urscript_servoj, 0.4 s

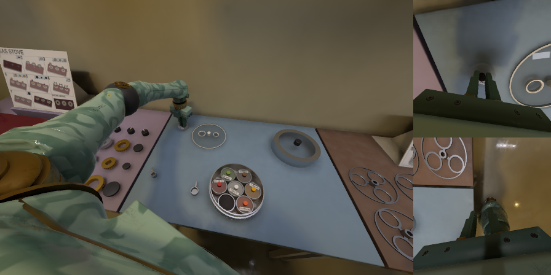R joints 117 88 -113 125 -124 107 -122, 345 -402 182, -1 0 -100, -82 -57 1, 25. L joints 84 40 -106 41 125 -81 23, 574 452 25, -2 1 -100, 0 -100 -1, 15. Torso joints 358. Base. Camera 128 40 554, 59 34 -73, 50 -87 0
servoj([2.0345, 1.5303, -1.9641, 2.1825, -2.1715, 1.8681, -2.1280]) # right
rq_move(198) # right
servoj([1.4683, 0.6973, -1.8466, 0.7125, 2.1791, -1.4196, 0.4015]) # left
rq_move(221) # left
set_torso([0.358])
set_base([0.000, 0.000, 0.0000])

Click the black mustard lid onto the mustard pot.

servoj([2.0382, 1.5324, -1.9612, 2.1847, -2.1723, 1.8746, -2.1310]) # right
servoj([1.6579, 0.8398, -1.9463, 1.0994, 2.1622, -1.4662, 0.6522]) # left
rq_move(255) # left
set_torso([0.356])
set_base([0.000, 0.000, -0.0001])
